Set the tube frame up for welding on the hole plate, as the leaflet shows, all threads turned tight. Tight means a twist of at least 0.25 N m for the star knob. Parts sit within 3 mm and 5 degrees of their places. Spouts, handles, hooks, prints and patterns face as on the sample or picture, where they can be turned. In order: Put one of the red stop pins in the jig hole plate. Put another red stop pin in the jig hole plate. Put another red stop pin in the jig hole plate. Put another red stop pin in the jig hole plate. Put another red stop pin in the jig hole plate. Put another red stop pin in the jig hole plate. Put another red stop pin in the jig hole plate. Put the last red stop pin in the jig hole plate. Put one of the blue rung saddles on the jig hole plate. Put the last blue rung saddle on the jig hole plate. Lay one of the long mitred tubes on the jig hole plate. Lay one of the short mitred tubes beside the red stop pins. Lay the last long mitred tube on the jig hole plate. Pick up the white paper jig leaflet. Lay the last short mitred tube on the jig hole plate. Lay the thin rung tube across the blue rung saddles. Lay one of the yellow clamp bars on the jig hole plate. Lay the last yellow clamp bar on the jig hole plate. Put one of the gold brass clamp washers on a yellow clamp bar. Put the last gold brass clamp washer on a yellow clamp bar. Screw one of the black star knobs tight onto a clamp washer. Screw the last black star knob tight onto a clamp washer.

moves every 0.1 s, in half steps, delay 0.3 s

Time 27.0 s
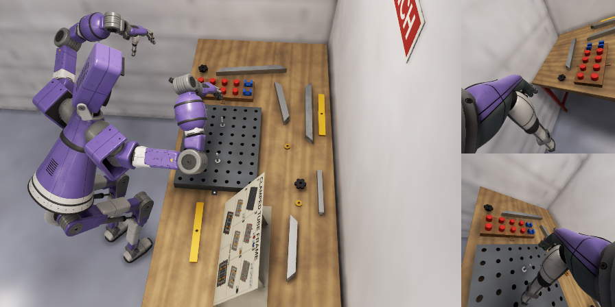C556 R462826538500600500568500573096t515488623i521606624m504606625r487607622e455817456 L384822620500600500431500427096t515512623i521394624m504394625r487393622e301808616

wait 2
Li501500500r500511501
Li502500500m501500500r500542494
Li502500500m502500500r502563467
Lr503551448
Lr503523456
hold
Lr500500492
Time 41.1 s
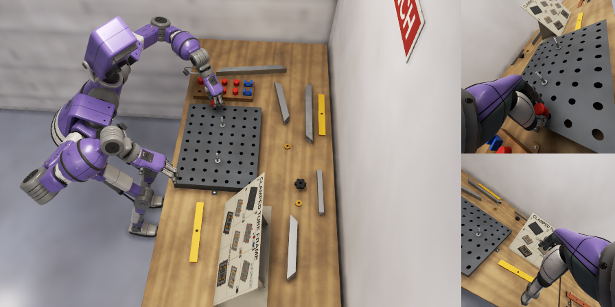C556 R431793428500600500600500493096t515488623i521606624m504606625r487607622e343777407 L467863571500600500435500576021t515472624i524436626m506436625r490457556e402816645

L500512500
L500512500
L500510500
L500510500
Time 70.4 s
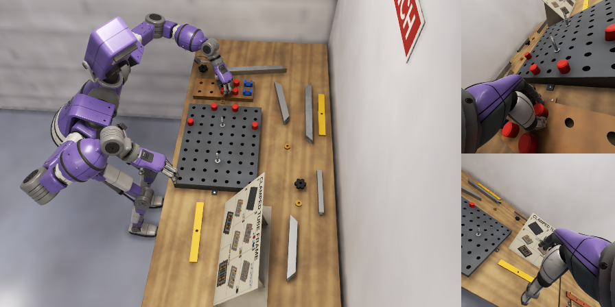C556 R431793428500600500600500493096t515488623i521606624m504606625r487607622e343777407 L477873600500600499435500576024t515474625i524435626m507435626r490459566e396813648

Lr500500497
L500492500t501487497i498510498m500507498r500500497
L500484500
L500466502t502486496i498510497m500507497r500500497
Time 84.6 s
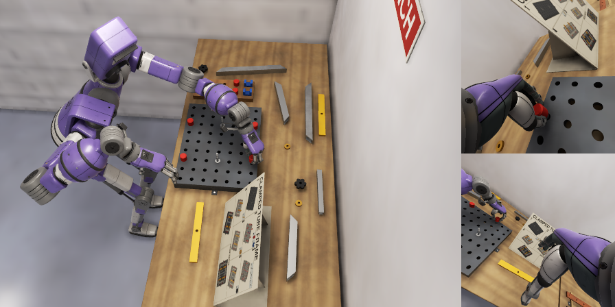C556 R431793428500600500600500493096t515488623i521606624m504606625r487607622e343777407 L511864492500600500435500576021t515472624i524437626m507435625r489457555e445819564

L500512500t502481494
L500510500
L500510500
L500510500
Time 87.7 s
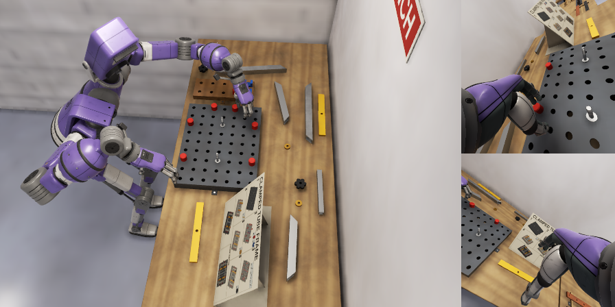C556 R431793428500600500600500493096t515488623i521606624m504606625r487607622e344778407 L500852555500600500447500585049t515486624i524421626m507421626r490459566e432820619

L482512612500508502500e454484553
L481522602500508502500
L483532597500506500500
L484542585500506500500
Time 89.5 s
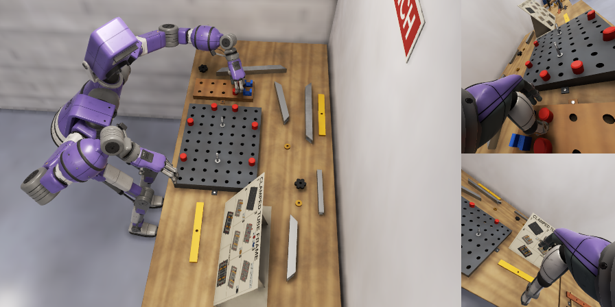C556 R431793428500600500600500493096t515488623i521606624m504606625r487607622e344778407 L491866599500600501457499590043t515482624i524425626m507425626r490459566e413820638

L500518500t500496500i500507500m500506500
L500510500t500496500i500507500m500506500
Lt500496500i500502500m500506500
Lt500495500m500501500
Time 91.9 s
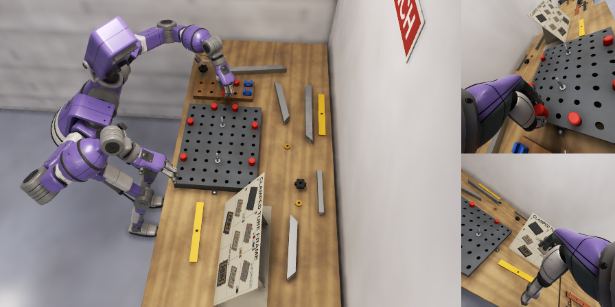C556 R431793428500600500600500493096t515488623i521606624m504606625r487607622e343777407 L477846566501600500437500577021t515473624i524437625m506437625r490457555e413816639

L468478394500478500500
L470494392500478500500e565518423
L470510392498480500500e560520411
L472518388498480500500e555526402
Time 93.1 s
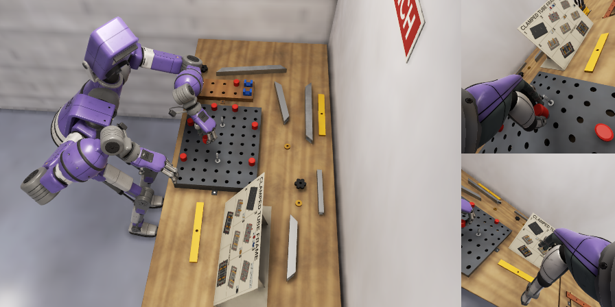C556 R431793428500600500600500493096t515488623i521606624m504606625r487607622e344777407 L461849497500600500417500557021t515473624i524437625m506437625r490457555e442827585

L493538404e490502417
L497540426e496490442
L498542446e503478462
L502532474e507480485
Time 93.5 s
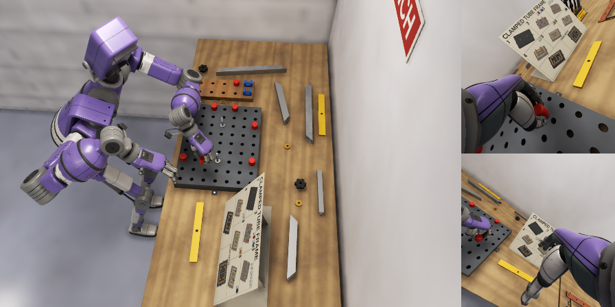C556 R431793428500600500600500493096t515488623i521606624m504606625r487607622e344777407 L459856476500600500418500557021t515473624i524437625m506437625r490457555e441827565

L501524490e506490498
L500512498e502496502
L500504502e500498502
hold
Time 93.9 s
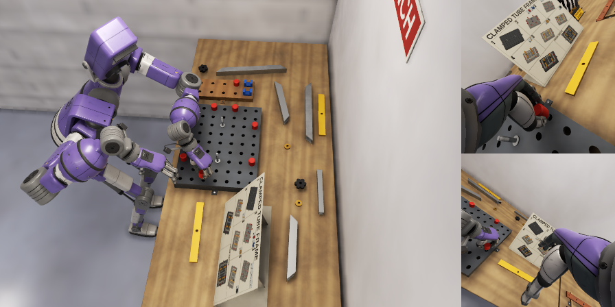C556 R431793428500600500600500493096t515488623i521606624m504606625r487607622e344777407 L459862471500600500418500557021t515473624i524437625m506437625r490457555e442824560

hold
L500500500
Le504494500
L500504500
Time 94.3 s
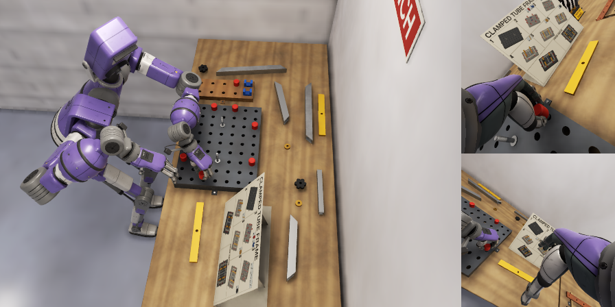C556 R431793428500600500600500493096t515488623i521606624m504606625r487607622e343777407 L459862471500600500418500557021t515473624i524437625m506437625r490457555e442824560

L502506502e504490502
L500510502e504490502
L500510500e504492500
L500512500e502498500
L500510500
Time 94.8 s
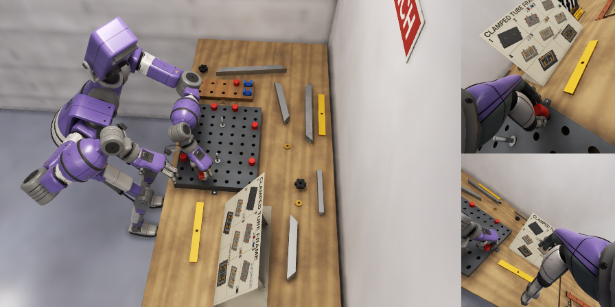C556 R431792428500600500600500493096t515488623i521606624m504606625r487607622e343777407 L459863471500600500418500557021t515473624i524437625m506437625r490457555e443822561

L500512500
L500512500
L500510500
L500510500
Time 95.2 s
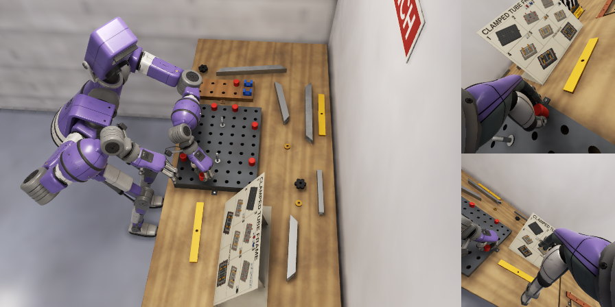C556 R431793428500600500600500493096t515488623i521606624m504606625r487607622e344777407 L460866471500600500418500557021t515473624i524437625m506437625r490457555e443822561

L500512500
L500512500
hold
L498504500
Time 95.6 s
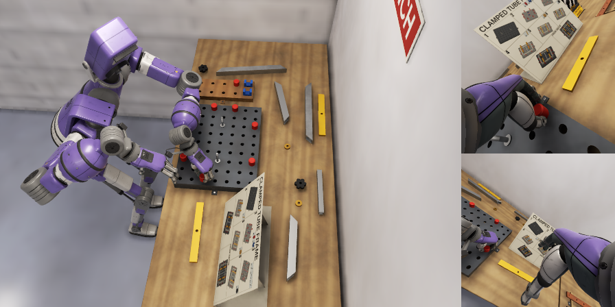C556 R431793428500600500600500493096t515488623i521606624m504606625r487607622e344777407 L460868471500600500418500557021t515473624i524437625m506437625r490457555e442824561

hold
hold
L500502502t502482495i499509498
L500500502t501492498i499504499m500504498
L500494500t500501500i499500500m500499500
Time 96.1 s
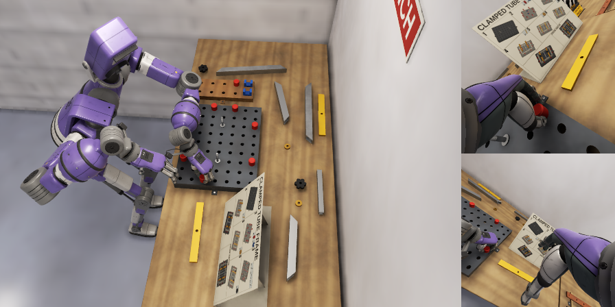C556 R431793428500600500600500493096t515488623i521606624m504606625r487607622e344777407 L459869471500600500418500557021t515473624i524437626m507437625r490457555e442824561

L500484500t500501500i500499500
L500468502t500502500i500499500m500499500e512470499
L501454508t500502500i500498500m500498500e516460505
L506442524t500504500i500497500m500496500
L511438545t500509500i500489500m500489500r500502505
L519434569t500510500i500488499m500488499r500503506
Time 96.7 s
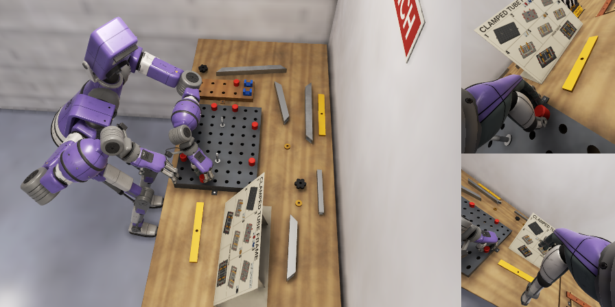C556 R431792428500600500600500493096t515488623i521606624m504606625r487607622e344777407 L460865471500600500418500557025t515475624i524435626m507435626r490457555e444819562

L520436585t500506500r500503507
L521442591m500496500r500500506e512466583
L521456591i500498500
L523474593
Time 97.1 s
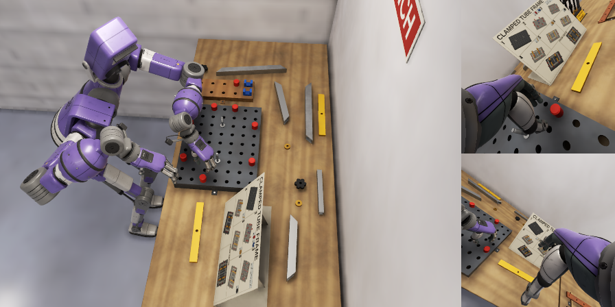C556 R431793428500600500600500493096t515488623i521606624m504606625r487607622e343777407 L462852482500600499418501557045t515484624i524424625m507424625r490460560e447814574

L525490598r500500501
L524502605
L526504612
L526504612e459492605
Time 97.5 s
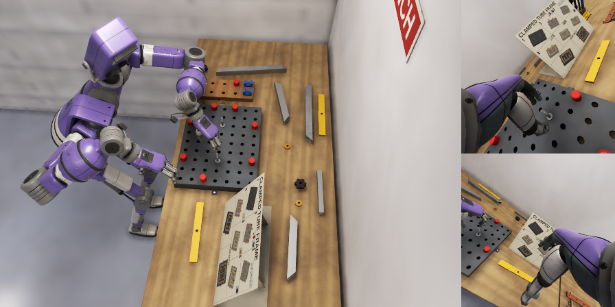C556 R431793428500600500600500493096t515488623i521606624m504606625r487607622e344778407 L466844501500600499418501557049t515485624i524421625m507421625r490459565e447811592

L528502614502502500500e453486602
L528504614502508500500e445484600
L526506614500516502500
L526504612500520502500
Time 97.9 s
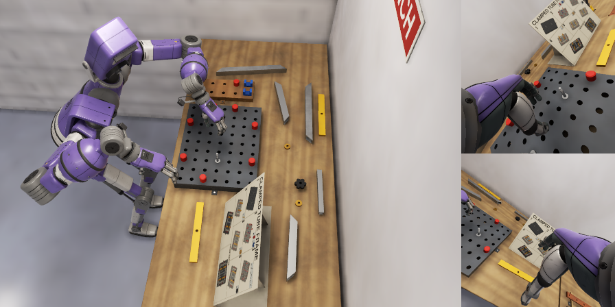C556 R431792428500600500600500493096t515488623i521606624m504606625r487607622e343777407 L472845523500600500418501557049t515485624i524421625m507421625r490460566e439810614

L526504612500520500500
L526510612500518500500
L526518612502518500500
L528522610502520500500
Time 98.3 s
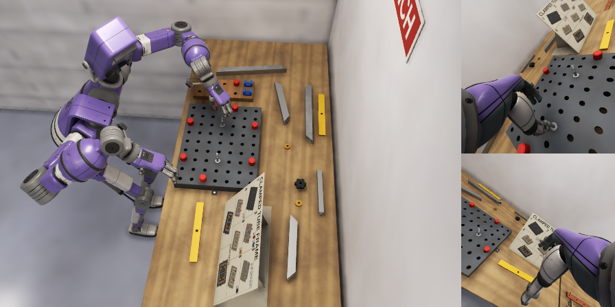C556 R431793428500600500600500493096t515488623i521606624m504606625r487607622e343777407 L478846550500600500426500567049t515485624i524421625m507421625r490460566e425807632

L526522610500520500500
L526522610500520500500e464490525
L526522614502520500500e473490518
L526524612502520500500
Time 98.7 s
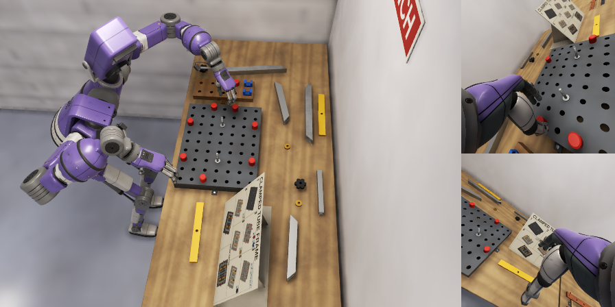C556 R431793428500600500600500493096t515488623i521606624m504606625r487607622e343777407 L483849573500600500435500576049t515485624i524421625m507421625r490460566e414805641

L526528608500520500500
L526534604500520500500
L523538593502518500500
L517540573502514500500
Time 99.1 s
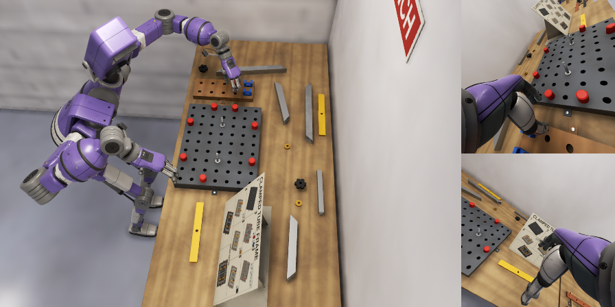C556 R431793428500600500600500493096t515488623i521606624m504606625r487607622e343777407 L488854593500600500445500583049t515485624i524421625m507421625r490460566e410805644

L512538551502510498500
L506534532
L503524516502502500500
L502512504
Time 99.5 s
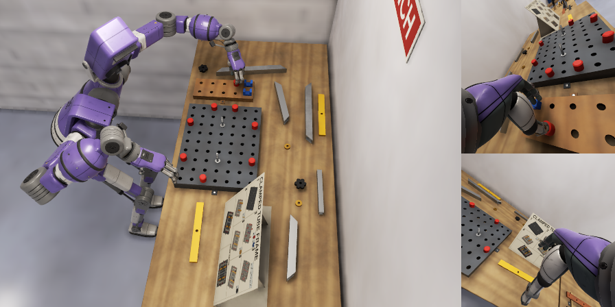C556 R431793428500600500600500493096t515488623i521606624m504606625r487607622e343777407 L492862612500600500456500590049t515485624i524421625m507421625r490460566e412808642

hold
hold
hold
L498508500t500495500i500505500m500505500
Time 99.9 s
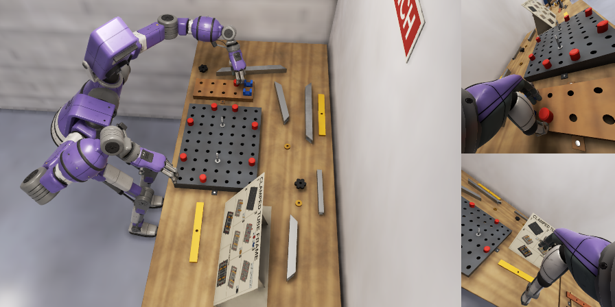C556 R431793428500600500600500493096t515488623i521606624m504606625r487607622e343777407 L493865614500600500456500590049t515485624i524421625m507421625r490460566e413810641

L498518500
L498526500t500495500i500505500m500505500
L500528500t500496500i500504500m500505500
L500526500t500496500i500504500m500505500
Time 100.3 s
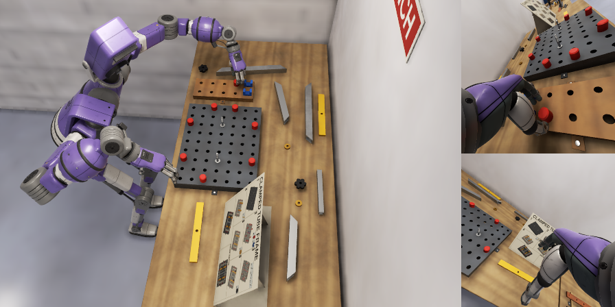C556 R431793428500600500600500493096t515488623i521606624m504606625r487607622e343777407 L493868614500600501456499590041t515481624i524425625m507426625r490460566e413810641

L500520500i500504500m500505500
Lt500496500i500504500m500505500
L500502500t500496500i500504500m500505500
Lt500496500i500504500m500505500
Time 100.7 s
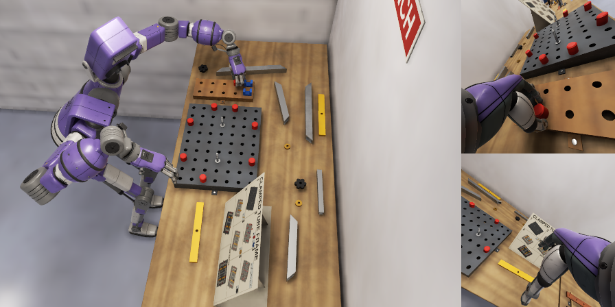C556 R431793428500600500600500493096t515488623i521606624m504606625r487607622e343777407 L493872614500600501456499590032t515478624i524430625m507431625r490460566e413812640

Lt500496500i500504500m500500499
Lt500496500i500504500m500499499
Lt500499500i499500500m500502499
Lt501493498i499503499m499507499r500500499
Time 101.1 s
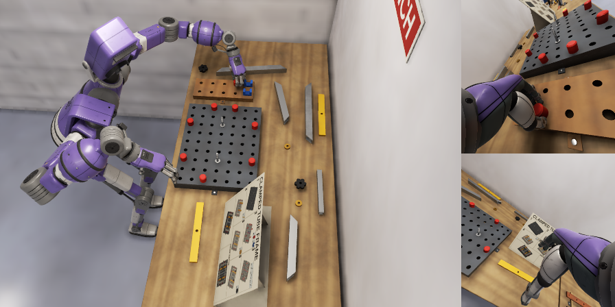C556 R431793428500600500600500493096t515488623i521606624m504606625r487607622e343777407 L493873614500600501456499590025t515474624i524434625m507434625r490460566e413812640

Lt501487496i499506498m499509497r500500497
L500494500i499507498
L500484500t501487496i499507498m500508497r500500497e500488504
L500466500t501486496i499507498r500500497e498482506
L500452498t501484496i499508498m500509497e497478508
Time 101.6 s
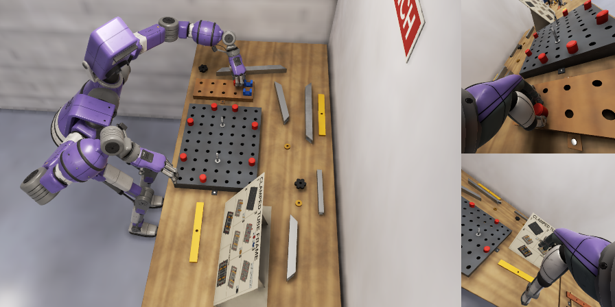C556 R431793428500600500600500493096t515488623i521606624m504606625r487607622e343777407 L492872614500600501456499590022t515472624i524435625m506435625r490460563e413812640

L499444486t501483495i499509498m500510497r500500497
L498440470498500500500t501482495
L498440444t501481494m500510496r500499497
L496444422
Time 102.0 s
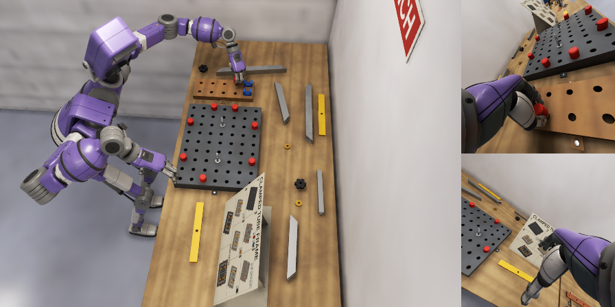C556 R431793428500600500600500493096t515488623i521606624m504606625r487607622e344777407 L492864613500600501456499590021t515472624i524436625m506435625r490460560e412808642

L495452406r500499498
L495456396
L494462388e525492484
L492466386r500499499e534492477
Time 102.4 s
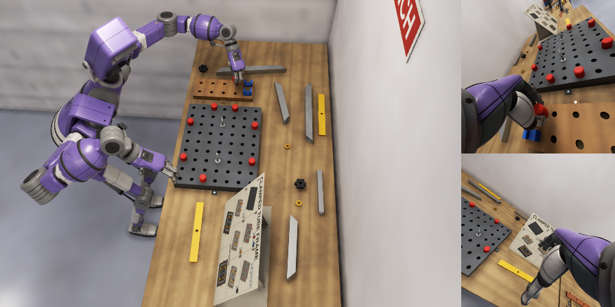C556 R431793428500600500600500493096t515488623i521606624m504606625r487607622e344777407 L492853598500600500456500590021t515472624i524436625m506435625r490459557e413806641

L492472390e536496473
L494480388e544500465
L494492386e545504459
L494502384e545510455
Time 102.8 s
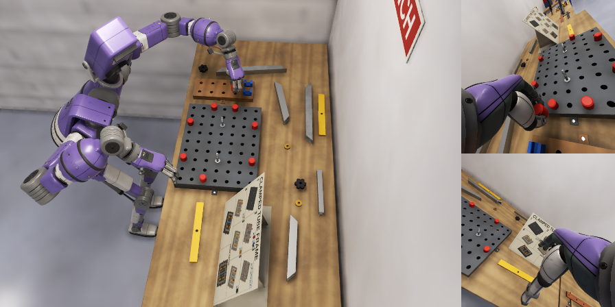C556 R431793428500600500600500493096t515488623i521606624m504606625r487607622e344777407 L490845573500600500456500590021t515472624i524436625m506435625r490457556e420805637

L494508384500492500500e547506451
L492508384500484500500
L492506386500480498500
L492508384498480498500
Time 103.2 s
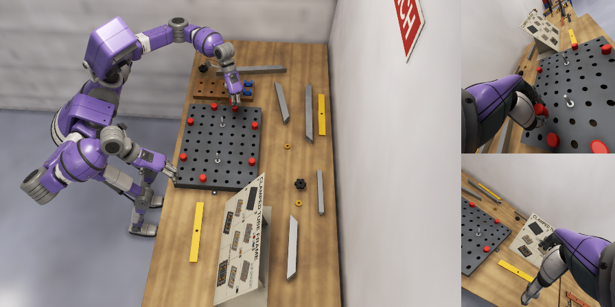C556 R431793428500600500600500493096t515488623i521606624m504606625r487607622e344777407 L489846549500600501453499588021t515472624i524436625m506435625r490457556e430806628

L494510382498480500500
L494510384498480500500
L494508386500480500500
L492508384500480500500e535502401
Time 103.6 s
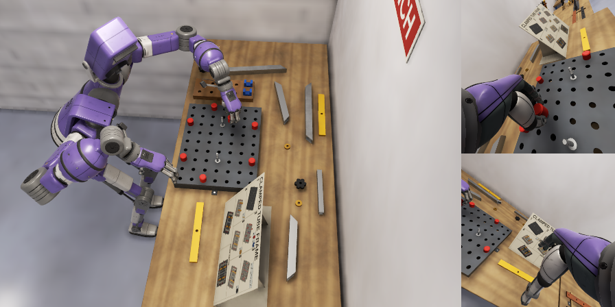C556 R431792428500600500600500493096t515488623i521606624m504606625r487607622e344777407 L487848528500600500443500582021t515472624i524436625m506435625r490457556e439808613

L492508384500480498500e531498396
L494508386500480498500e522500394
L492512384500478500500e514506385
L494514384500478500500e505504379
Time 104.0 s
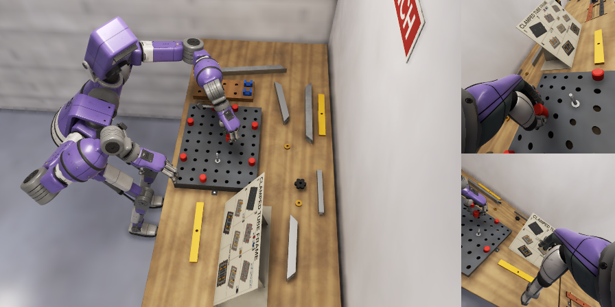C556 R431793428500600500600500493096t515488623i521606624m504606625r487607622e344777407 L486850501500600500430500572021t515472624i524436625m506435625r490457556e447809594

L492524390500480498500e496508386
L493532404498484498500e489510401
L495536426498488500500e488498421
L498538448500490500500e490494441
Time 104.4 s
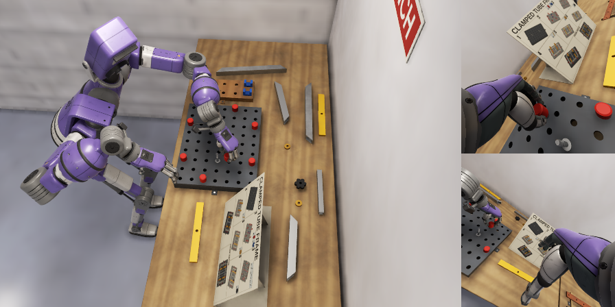C556 R431793428500600500600500493096t515488623i521606624m504606625r487607622e344777407 L485854478500600501421500561021t515472624i524436625m506435625r490457556e448810570

L500532474e492502469
L499524490e495508488
L502510500
hold
